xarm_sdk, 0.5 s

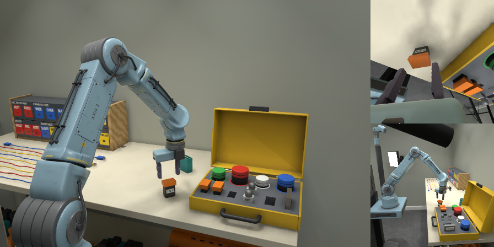R 558 -58 91, 0 0 -100, 72 -69 0, 56. Base. Camera -336 -465 544, 89 37 -27, 38 -93 -2
arm.set_servo_cartesian([557.9, -58.3, 90.8, 179.8, 0.0, 46.5])
arm.set_gripper_position(660)
base.move(0.0, 0.0, 0.0)

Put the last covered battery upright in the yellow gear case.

arm.set_servo_cartesian([557.1, -57.4, 65.4, 179.9, 0.0, 46.5])
